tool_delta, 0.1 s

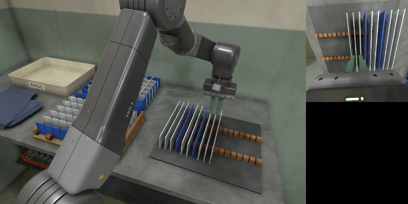R 238 479 644, -1 100 0, -93 -1 36, 12. Base. Camera 630, 0 56 83, 100 0 0

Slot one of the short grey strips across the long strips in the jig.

R490475500501500503501 B500500500
